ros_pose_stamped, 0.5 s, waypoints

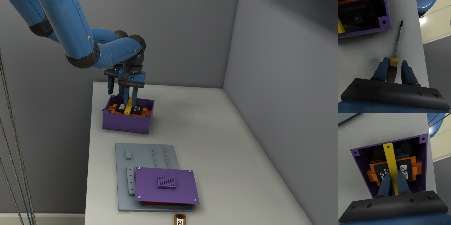R 537 8 82, -1 0 -100, -75 66 0, 19. L 591 186 49, 0 0 -100, -49 87 0, 38. Base. Camera -377 -1256 735, 61 69 -40, 78 -62 11
right_pose: {position: {x: 0.5374, y: 0.0083, z: 0.0817}, orientation: {x: 0.409, y: -0.912, z: -0.001, w: 0.002}}
right_gripper: {position: 0.0186}
left_pose: {position: {x: 0.5914, y: 0.1862, z: 0.0494}, orientation: {x: -0.251, y: 0.968, z: 0.002, w: 0.001}}
left_gripper: {position: 0.0377}
base: {forward: 0.0000, left: 0.0000, turn_left: 0.000}

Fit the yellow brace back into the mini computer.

right_pose: {position: {x: 0.5374, y: 0.0083, z: 0.0737}, orientation: {x: 0.413, y: -0.911, z: 0.001, w: -0.002}}
right_gripper: {position: 0.0000}
left_pose: {position: {x: 0.5907, y: 0.1864, z: 0.0488}, orientation: {x: -0.251, y: 0.968, z: 0.002, w: 0.001}}
base: {forward: 0.0001, left: 0.0001, turn_left: 0.000}
